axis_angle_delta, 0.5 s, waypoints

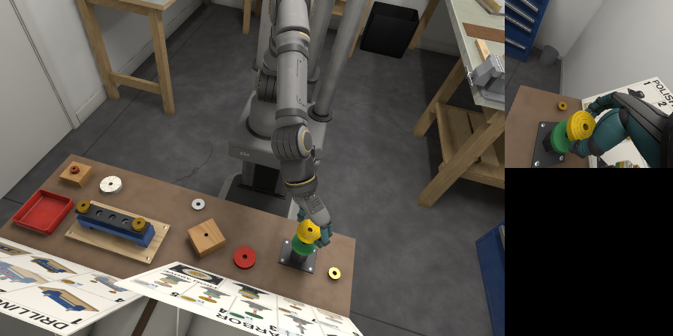R 455 183 137, 0 0 -100, 65 76 0, 48, tips 13 9 105, 20 69 105, 6 69 105. Base. Camera 826 100 740, -63 -11 -77, -27 96 9

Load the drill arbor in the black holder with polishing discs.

position: 0.0 0.0 -4.3; rotation: -0.06 0.15 -0.99 0.3; gripper: 3.3; thumb: 0.0 0.4 0.0; index: 0.0 -0.2 0.0; middle: 0.0 -0.2 0.0
